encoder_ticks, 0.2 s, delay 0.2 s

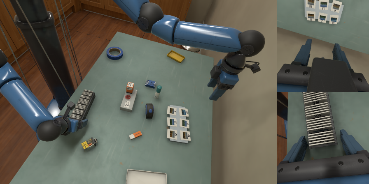R joints -26 23 50 33 -93 56, 384 70 27, -51 35 -79, 56 83 0, 84. L joints 37 55 48 0 -104 -159, 584 603 291, 0 0 -100, -85 52 1, 56. Torso joints 789. Base. Camera 822 127 773, -53 31 -79, 38 92 11
1747,2307,2615,2419,990,2691,84,2474,2676,2599,2044,869,240,56,789,0,0,2048

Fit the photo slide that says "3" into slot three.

1747,2307,2614,2419,990,2691,52,2474,2677,2597,2044,870,240,56,789,0,0,2048
